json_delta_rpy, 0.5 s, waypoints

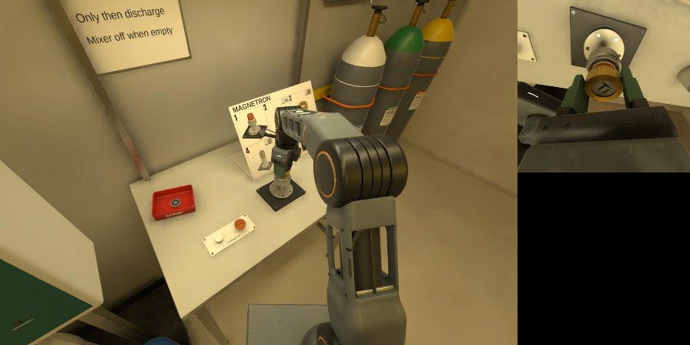R 560 88 133, 0 0 -100, 87 -50 0, 50. Base. Head 1 44. Camera 22 167 637, 71 1 -70, 1 -100 0

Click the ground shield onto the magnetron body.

{"arm": {"position": {"x": 0.0, "y": -0.9, "z": 0.8}, "rotation": {"roll": 0.0, "pitch": 0.0, "yaw": -0.3}, "grip": 0.71}}
